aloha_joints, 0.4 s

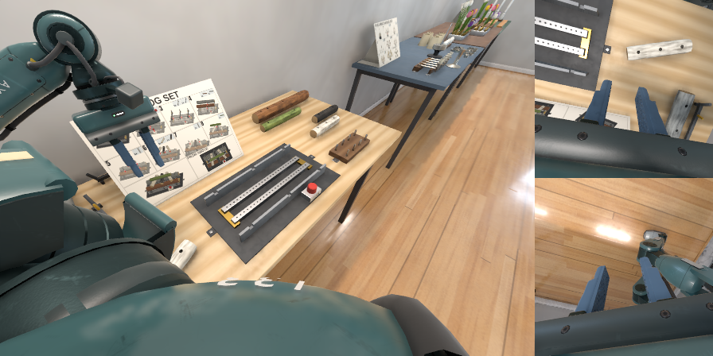R joints 73 84 -82 142 -98 87 -49, 276 -290 132, 0 -1 -100, -95 -30 0, 42. L joints 111 112 -87 128 -66 111 -77, 216 406 259, -6 -25 -97, -98 20 1, 32. Torso joints 399. Base. Head 33 46. Camera 97 44 528, 58 38 -72, 54 -84 0
[1.945, 1.950, -1.515, 2.242, -1.147, 1.935, -1.347, 0.29, 1.277, 1.458, -1.423, 2.483, -1.712, 1.511, -0.848, 0.38, 0.399, 0.000, 0.000, 0.000, 0.574, 0.802]

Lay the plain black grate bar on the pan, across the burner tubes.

[1.555, 2.222, -1.295, 2.019, -1.218, 1.746, -1.421, 0.29, 1.276, 1.458, -1.415, 2.484, -1.707, 1.516, -0.847, 0.38, 0.397, 0.000, 0.000, 0.000, 0.571, 0.802]
